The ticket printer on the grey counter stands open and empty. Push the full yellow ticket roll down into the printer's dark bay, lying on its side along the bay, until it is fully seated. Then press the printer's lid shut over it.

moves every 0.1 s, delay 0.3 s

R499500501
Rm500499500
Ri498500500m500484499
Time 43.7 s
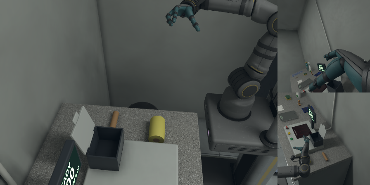C542 R535597431510526404411460479080t513490603i518589604m503590605e622603447

Ri496500500m500463488
Ri496500500m501452468
Ri497500500m502463463
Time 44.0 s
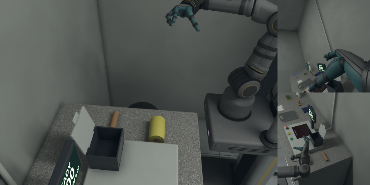C542 R535597432510526404411460479080t513490603i518589604m503586605e622603447

Rm502482471
Rm501495487
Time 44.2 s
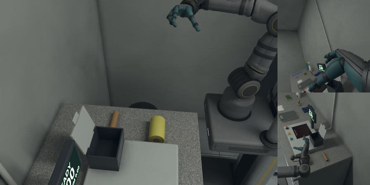C542 R535597432510526404411460479069t513490603i515589604m504554594e622603447

R499500500m500498494
Rm500500496
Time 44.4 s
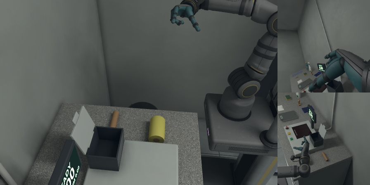C542 R535597432510526404411460479061t513490603i513589604m505538570e622603447

Re503502506
Re507504516
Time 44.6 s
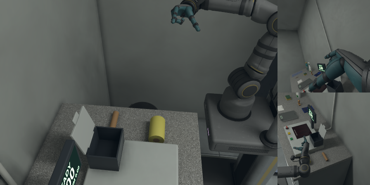C542 R535597432510526404411460479060t513490603i513589604m505536566e622603447

Re511508526
Re512511533
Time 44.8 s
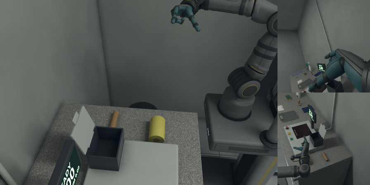C542 R535597431510526404411460479061t513489603i513589604m505537563e622603447

Re512514537
Re510517540
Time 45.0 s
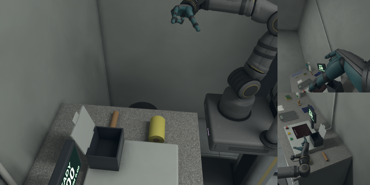C542 R535597431510526404411460479061t513489603i513589604m505537563e624604451

Re508520542
Re505523543
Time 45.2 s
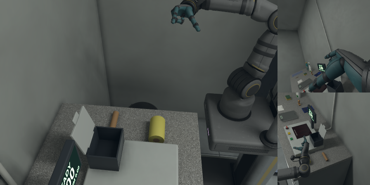C542 R535597431511526404411460479061t513489603i513589604m505537563e626607457

Re502525543
Re499527542
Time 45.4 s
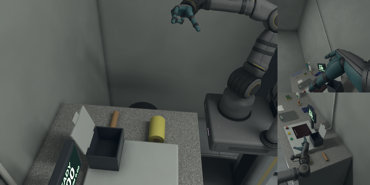C542 R535597431511526404411460479061t513489603i513589604m505537563e627610464

Re496529541
Re492531539
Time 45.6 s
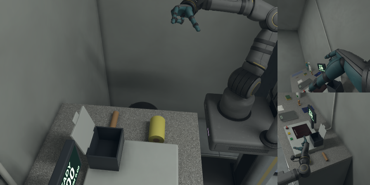C542 R535597431511526404411460479061t513489603i513589604m505537563e628614471

Re489531536
Re486532533
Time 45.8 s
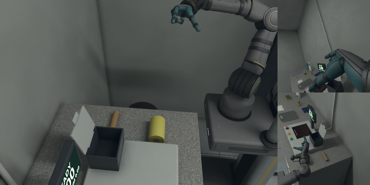C542 R535597431511526404411460479061t513489603i513589604m505537563e628619478

Re484531530
Re482531527
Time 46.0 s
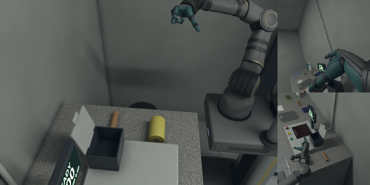C542 R535597431511526404411460479061t513489603i513589604m505537563e626624485

Re480530524
Re478531522
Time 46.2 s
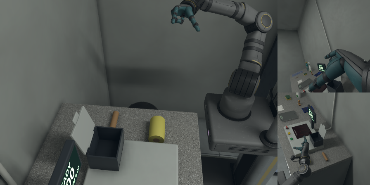C542 R535597431511526404411460479061t513489603i513589604m505537563e624630490

Re477530519
R499501500501500500500e477528516
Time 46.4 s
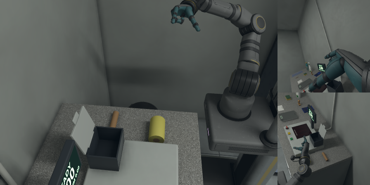C542 R535597431511526404411460479061t513489603i513589604m505537563e620635495

R497508496505503500500e487518509
R496516492510507500500e500503501
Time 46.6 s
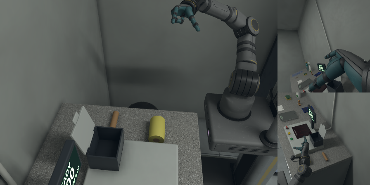C542 R535597431511526404411460479061t513489603i513589604m505537563e616640498

R495524487515510500500
R494528485518512501500
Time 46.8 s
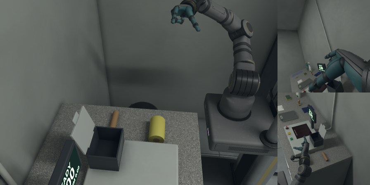C542 R535597431510528404410461479061t513489603i513589604m505537563e613644501

R493530484519513501500
R492531484520513501500
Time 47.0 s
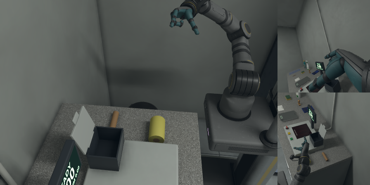C542 R534601429505535406409462481061t513489603i513589604m505537563e615643500

R492531484520513500500
R492532484520512500500
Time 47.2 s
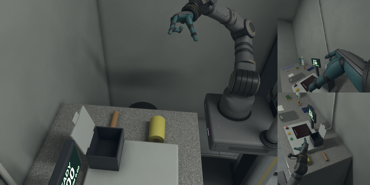C542 R533607427498545411408464484061t513489603i513589604m505537563e619640498

R493532483519512500500
R492532483519512501500
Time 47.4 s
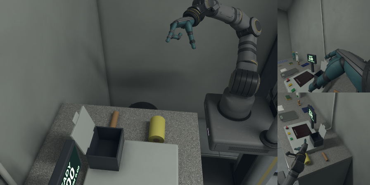C542 R531613424491555417407465487061t513489603i513589604m505537563e623635494

R492532483519513501500
R492532483519513501500e516472465
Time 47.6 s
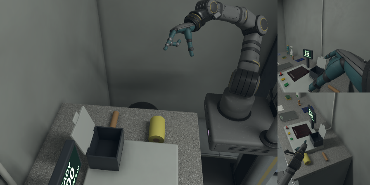C542 R530618422485564425406467490061t513489603i513589604m505537563e626631490

R492534482519513500500e514472462
R492536482519513500500
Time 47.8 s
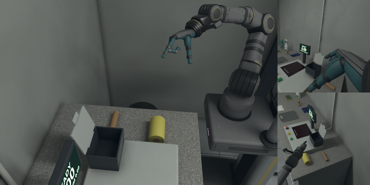C542 R529624419480572434406467493061t513489603i513589604m505537563e629626485

R492539482519513500500
R492542482520513501500
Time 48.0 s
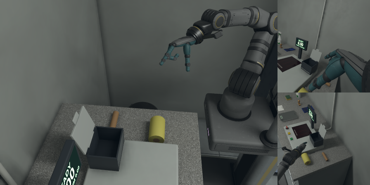C542 R527630416475579444406467497061t513489603i513589604m505537563e632621479

R492546482520512501500
R491550482519512501500
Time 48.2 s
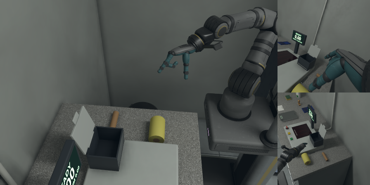C542 R526637414471585456405468500061t513489603i513589604m505537563e634616470

R491556483518512500500
R491561483518512500500e489486432
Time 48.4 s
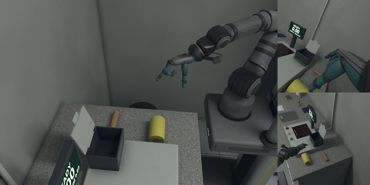C542 R524644411467589469406467504061t513489603i513589604m505537563e635612460

R492563485516510500500e484491434
R493561487513508500500e481495439
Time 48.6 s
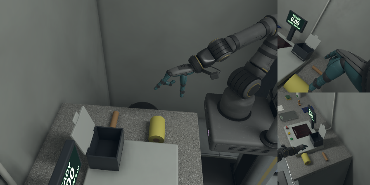C542 R523653408465592482406466507061t513489603i513589604m505537563e635608449

R495551490509506500500e482499449
R497540493505504500500e485501461
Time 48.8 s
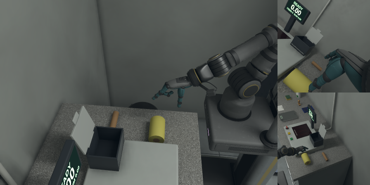C542 R521664406465593494407465510061t513489603i513589604m505537563e632607437

R498524496502502500500e491502477
hold
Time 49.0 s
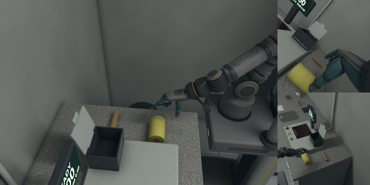C542 R520674404464593502407464511061t513489603i513589604m505537563e628606428

hold
R499500501500500500500
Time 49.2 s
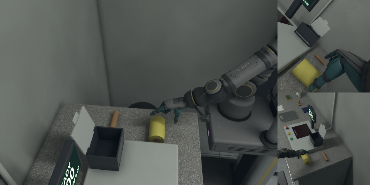C542 R520679403464593504407464512061t513489603i513589604m505537563e626606423

hold
hold
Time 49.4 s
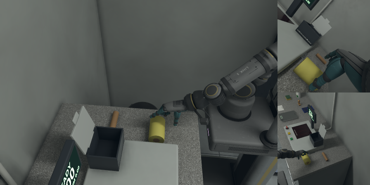C542 R520680403464593504407464512061t513489603i513589604m505537563e626607422

R498504501t500503501i500498501
R496508501t500508502i500492502m500500499
R496509501t500502501i500498501e493499494
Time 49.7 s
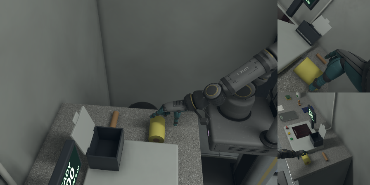C542 R520680403464593505407464512061t513489603i513589604m505537563e626607422

Rt500510502i500490502e491495504
R498503501t500501500i500502499e489493510
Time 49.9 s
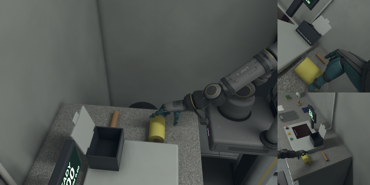C542 R520681403464593504407464512059t513491604i513588604m505537563e625607420

R497505501t500506501i500497500
R496510501t500500499i499504498m500500501
